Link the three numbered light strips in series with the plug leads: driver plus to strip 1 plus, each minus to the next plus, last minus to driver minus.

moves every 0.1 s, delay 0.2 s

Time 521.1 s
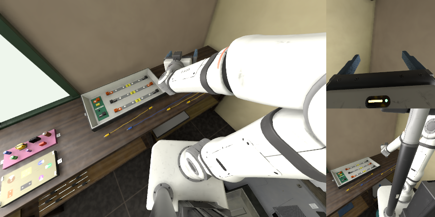C558 R529576374530506595407522528110e547513256

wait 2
R501502500500501502500
R502505500499502504500
R502507500498503506500
R503510499498505509500
R503514498497506512500
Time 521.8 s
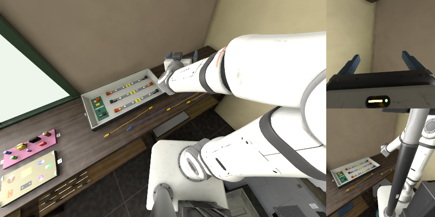C558 R529577374532508594406519530110e547513256

R503518498497508514500
R504521497497510516500
R503524495496511518500
R502527493496513520500
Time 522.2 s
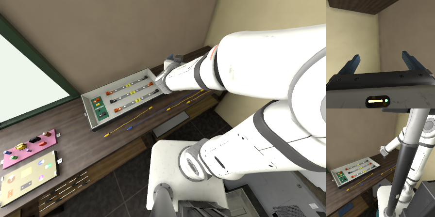C558 R530584373539519590408502539110e545513259

R500529490496515522500
R497532489495517523500
R495534485495519524500
R492536482496521525500
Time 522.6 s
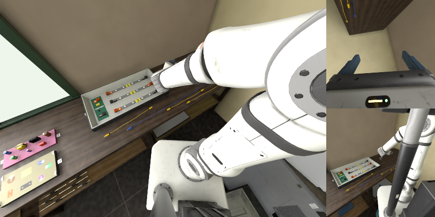C558 R531596370548538579421478558110e542513264

R488537479496523526500
R483537476495526526500
R479537474495528525500
R475537471495529525500
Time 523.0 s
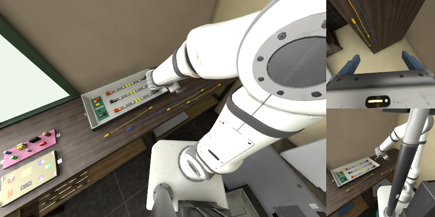C558 R527612361551562560458458580110e538514270

R470535469495531524500
R466532467494533523500
R460530467494534522500
R457527467493536520500
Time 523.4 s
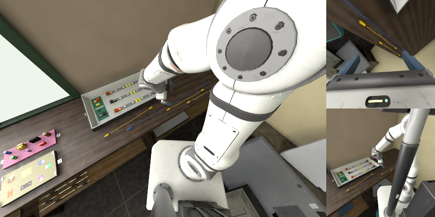C558 R515628348545583532514458590110e531515277

R454524467492537518500
R451520468492537517500
R449517469491537516500
R448513471490537514500
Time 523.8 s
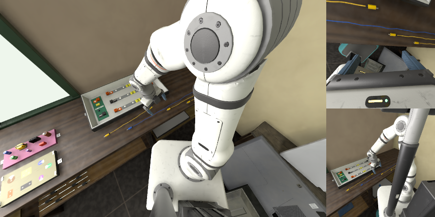C558 R498638336531595505563475574110e524517283

R448510475490536512500
R448507478489535510500
R449505480488534509500
R451503483488533508500
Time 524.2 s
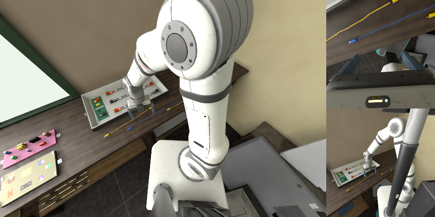C558 R472645322504598479597501523110e517520288

R453501487488531507500
R456499490488529506500
R459499492488527505500
R463498493488525504500
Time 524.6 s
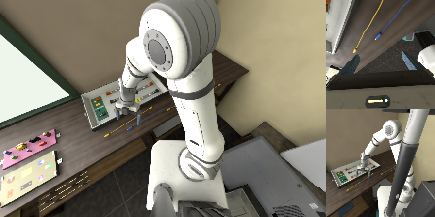C558 R451646315480592466596511473110e510524292

R467498495489522503500
R471498498490519503500
R475498498491517502500
R479498499492515502500
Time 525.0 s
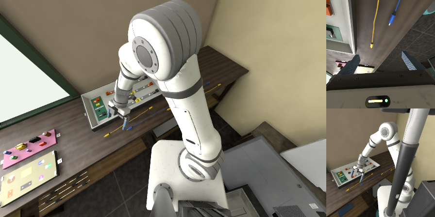C558 R435645312462584461579508440110e505527295

R483498500494512502500
R487498500495509501500
R491499500497506501500
R495499500498503501500
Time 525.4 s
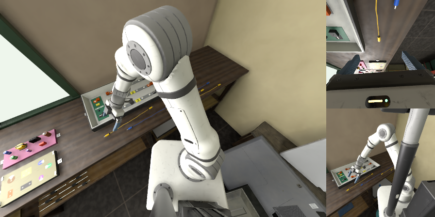C558 R427645312452579461565502424110e502529296

R499500500499501500500
R500500500
hold
hold
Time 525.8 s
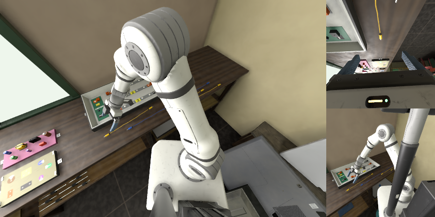C558 R425645312450578461561500421110e501529296

R501506501500500500460
R502513501500500500460
R502519501500500500460
R501521501501500500460
R500518500501500500460
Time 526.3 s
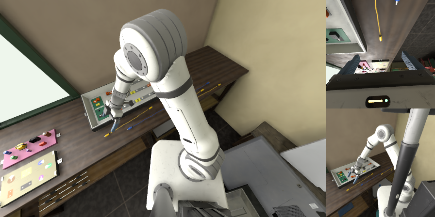C558 R425646312450578461561500421110e500530298

R498512499500500500460
R499506499500500500460
R500502499500500500460
R500500499500500500462
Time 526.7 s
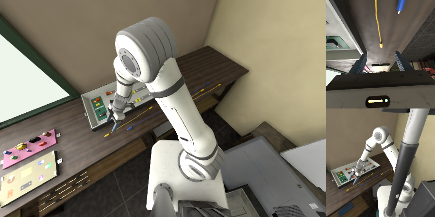C558 R425655312450578461562500421070e496534301

hold
hold
hold
hold
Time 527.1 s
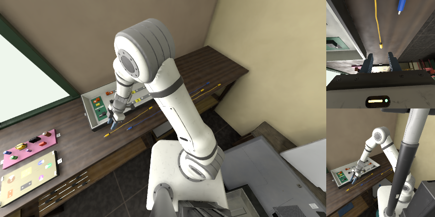C558 R425656312450578461561500421034e496534301

hold
R496503497
R492508493
R488514489
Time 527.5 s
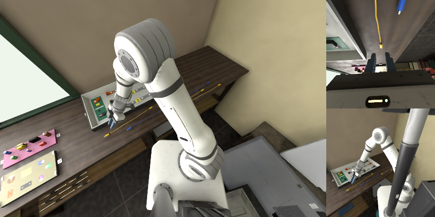C558 R425655312450578461562500421023e496534301

R485518488
R485520488
R487521488
R490519490
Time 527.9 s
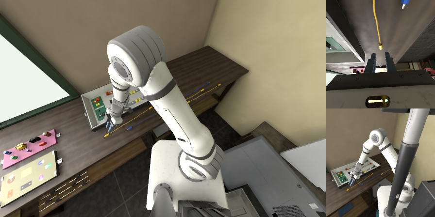C558 R419661308450578461562500421023e490538301

R492516494500499500500
R495513496
R498509498
R499504499
